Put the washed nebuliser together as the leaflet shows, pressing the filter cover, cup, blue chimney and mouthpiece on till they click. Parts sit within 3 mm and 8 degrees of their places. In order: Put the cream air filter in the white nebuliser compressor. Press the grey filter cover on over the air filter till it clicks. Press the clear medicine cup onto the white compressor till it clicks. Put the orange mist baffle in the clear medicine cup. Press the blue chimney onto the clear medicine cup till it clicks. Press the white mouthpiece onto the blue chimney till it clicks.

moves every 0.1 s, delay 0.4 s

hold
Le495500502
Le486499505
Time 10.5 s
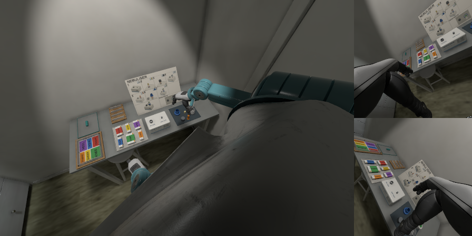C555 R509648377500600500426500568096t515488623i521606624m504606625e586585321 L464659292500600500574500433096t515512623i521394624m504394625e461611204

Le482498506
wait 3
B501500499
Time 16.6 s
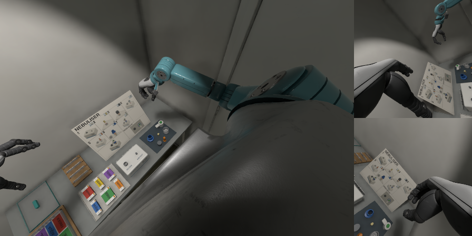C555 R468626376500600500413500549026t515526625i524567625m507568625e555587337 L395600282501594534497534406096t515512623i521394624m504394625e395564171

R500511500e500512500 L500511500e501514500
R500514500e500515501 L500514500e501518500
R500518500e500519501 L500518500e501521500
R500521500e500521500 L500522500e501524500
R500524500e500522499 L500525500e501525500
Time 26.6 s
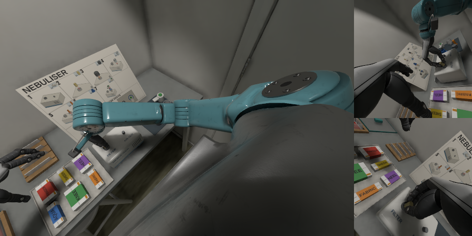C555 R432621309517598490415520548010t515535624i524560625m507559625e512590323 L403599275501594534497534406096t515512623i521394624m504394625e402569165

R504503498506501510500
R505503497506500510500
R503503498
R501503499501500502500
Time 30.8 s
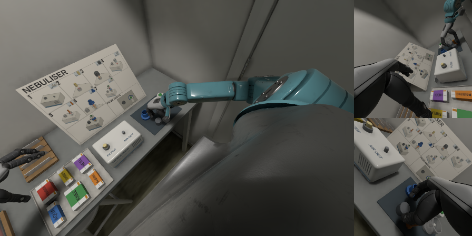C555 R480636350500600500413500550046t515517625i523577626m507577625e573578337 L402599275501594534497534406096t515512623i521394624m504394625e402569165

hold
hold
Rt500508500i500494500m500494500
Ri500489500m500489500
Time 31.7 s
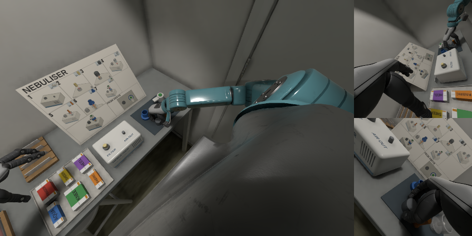C555 R480642350500600500413500550030t515524625i523569626m507569626e573580336 L403599275501594534497534406096t515512623i521394624m504394625e402569165

R500500501t500507498i500496499m500496499
Rt500506499
hold
hold
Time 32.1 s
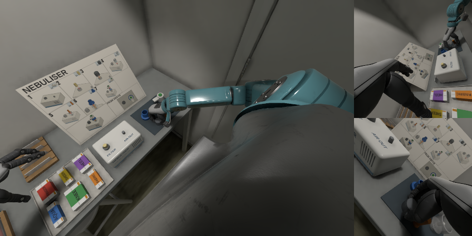C555 R480642350500600500413500550028t515526624i524568625m507568625e573580336 L402599275501594534497534406096t515512623i521394624m504394625e402569165

hold
R499487499
R496474497499500500500
R487468490499500499500
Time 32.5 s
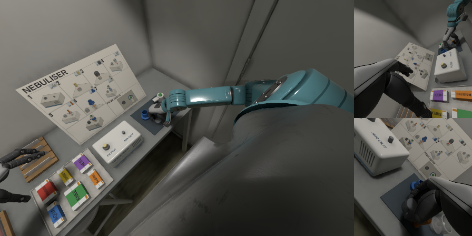C555 R480642350500600500413500550027t515525624i524567625m507568625e573580336 L402599275501594534497534406096t515512623i521394624m504394625e402569165

R479467482
R471469475499500498500
R466473472499500498500
R463476471499500498500
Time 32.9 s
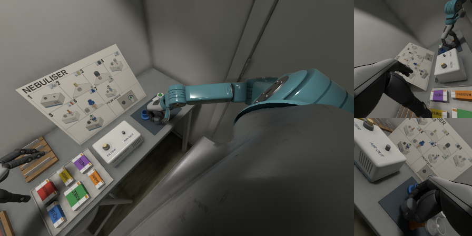C555 R477633348500600499413501550027t515525624i524567625m507568625e571578338 L402599275501594534497534406096t515512623i521394624m504394625e401569165

R463476470499500498500
R463478469498500498500
R462482468498500498500t502507499
R461487468499500498500e446502490
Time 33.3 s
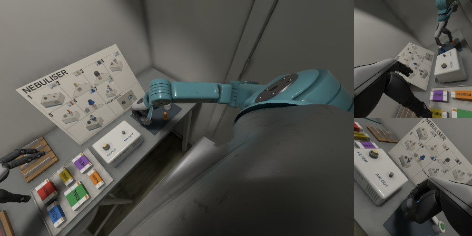C555 R464621337503600498413504550027t515525624i524567625m507568625e554585338 L402599275501594534497534406096t515512623i521394624m504394625e402569165

R460491467499500498500
R461496468t500507499
R465500470499500499500t500506499i499497500
R474507479499500499500
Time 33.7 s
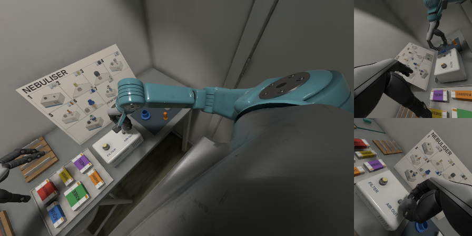C555 R447613323506600496414507550027t516526624i524567625m507568625e531588335 L402599275501594534497534406096t515512623i521394624m504394625e402569165

R484513487499499499500t500505499
R493511494
R499505498500500500500
hold
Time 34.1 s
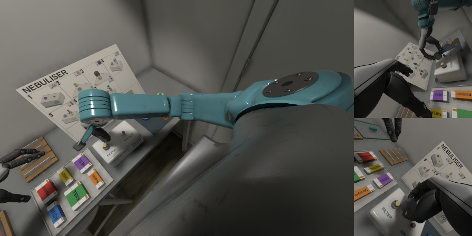C555 R433613311509599495414510550027t516526624i524568626m507568625e514588327 L403599275501594534497534406096t515512623i521394624m504394625e402569165

hold
R501503501
R501507500499500501500
R501510500
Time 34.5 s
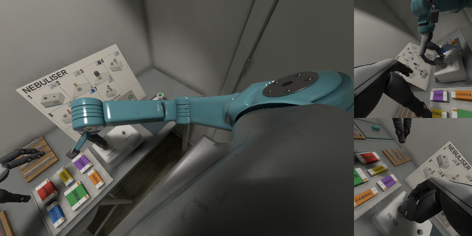C555 R431616309510599495414511549027t516525624i524567626m507567625e512588325 L402599275501594534497534406096t515512623i521394624m504394625e402569165

R501510500
R500508500
R500505500t499506499m500498500
R501502500
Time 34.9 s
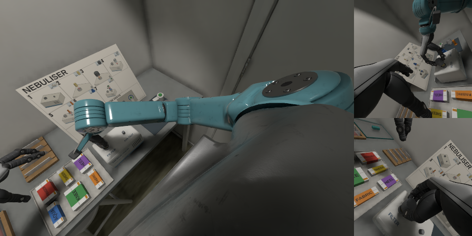C555 R431618309509599494414511549027t516525624i524567626m507567625e514590325 L402599275501594534497534406096t515512623i521394624m504394625e402569165

R502501499
R503501498501500501500
R503501498501500502500
R503502499502500504500
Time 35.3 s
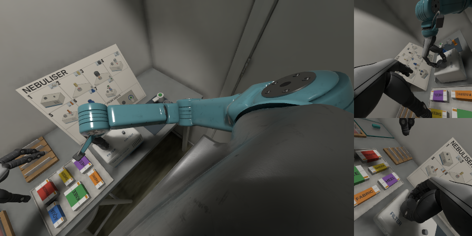C555 R432621309509599494413511549027t515526624i524568626m507568626e515590325 L402599275501594534497534406096t515512623i521394624m504394625e402569165

R502503499503500505500
R501503499504500506500
R501502499503500505500
R500501500502500503500
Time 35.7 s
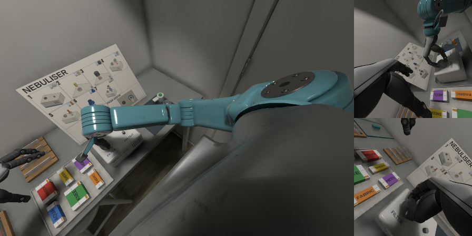C555 R433621309505600495413507549027t515526624i524568626m507568626e517592325 L403599275501594534497534406096t515512623i521394624m504394625e402569165

hold
R500500500
hold
R500501500t500507498i500495499m500495498
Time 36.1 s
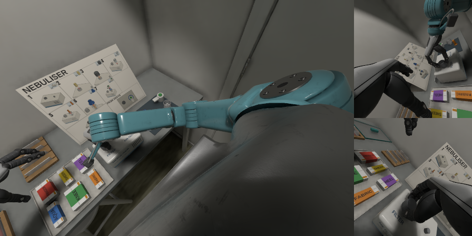C555 R433622308498600500413499549027t515526625i524568626m507568626e520593325 L402599275501594534497534406096t515512623i521394624m504394625e402569165

R500504500t501516496i499491498m499491497
R500507500t502526492i498486496m499487495
R500509500t503529490i498485495m499486494
R501510500t503531489i498485495m500486494e503500501
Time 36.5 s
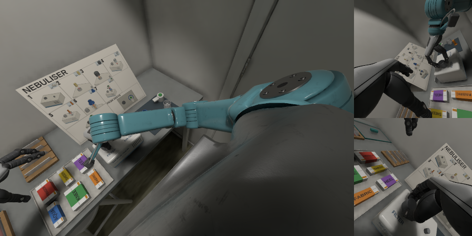C555 R433622308498600500413498549027t515526624i524568626m507568626e520593325 L402599275501594534497534406096t515512623i521394624m504394625e402569165

R501512500t504534486i498484494m500485493
R501515500t504538484i497482494m499483493
R501516500t505540482i497482493
R501516501m499483493
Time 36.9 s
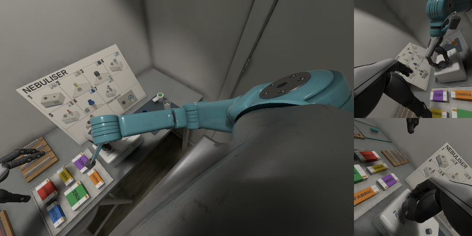C554 R432624309497600500413497549024t515527624i524565625m506566624e520593325 L402599275501594534497534406096t515512623i521394624m504394625e401569165

R502516501t505539482
R502516501
hold
hold
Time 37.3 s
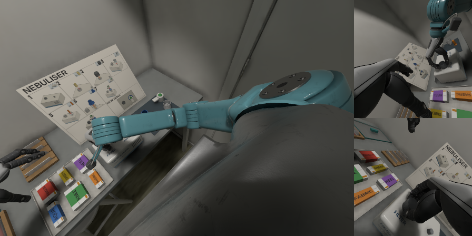C554 R431625309497600500413497549023t514527624i524564624m505565624e520594325 L402599275501594534497534406096t515512623i521394624m504394625e401569165

R502509501
R502502501
R501498501
R501496501
R501496501
hold
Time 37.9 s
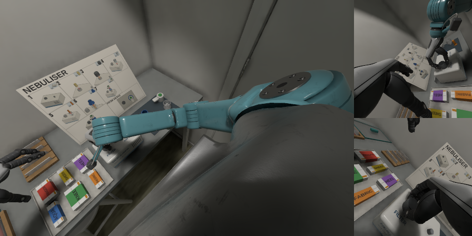C554 R432624308497600500413497549023t515527624i524565624m506566624e521593325 L402599275501594534497534406096t515512623i521394624m504394625e401569165

hold
R501498501t502521494i498490498m500491497
R501500501t500499500i500499500m500499500
Ri500501500m500501500
Rt500499500i500501500m500501500
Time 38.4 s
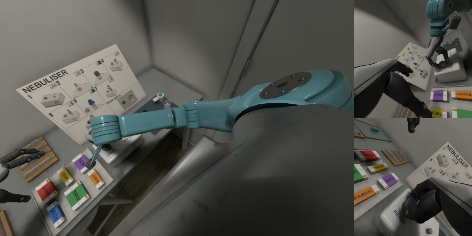C555 R433624308498600500413498549024t515527624i524565625m506566624e521593325 L403599275501594534497534406096t515512623i521394624m504394625e402569165

Rt500499500i500502500m500502500
R501498500t500498500i500502500m500502500
R500490500t500491500i499509500m500509500
R501481501t500487500i499516499m500514500
R505475507m500512500
